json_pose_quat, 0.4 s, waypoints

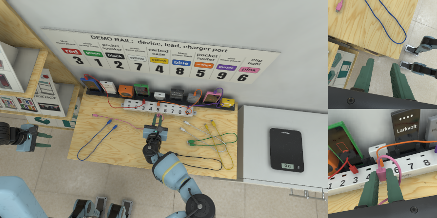R 608 -322 108, 89 2 -45, 0 -100 -4, 15. L 417 159 158, 6 -40 -91, -99 -14 0, 30. Base. Camera 341 -389 1123, 30 4 -95, 13 -99 0
{"right": {"position": [0.608, -0.322, 0.108], "rotation": [0.015, -0.851, 0.010, -0.525], "gripper": 0.015}, "left": {"position": [0.417, 0.159, 0.158], "rotation": [0.135, 0.739, -0.640, 0.159], "gripper": 0.030}, "base": [0.000, 0.000, 0.000]}

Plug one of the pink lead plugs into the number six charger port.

{"right": {"position": [0.626, -0.346, 0.080], "rotation": [0.005, -0.850, -0.006, -0.527], "gripper": 0.000}, "left": {"position": [0.416, 0.159, 0.158]}, "base": [0.000, 0.000, -0.001]}
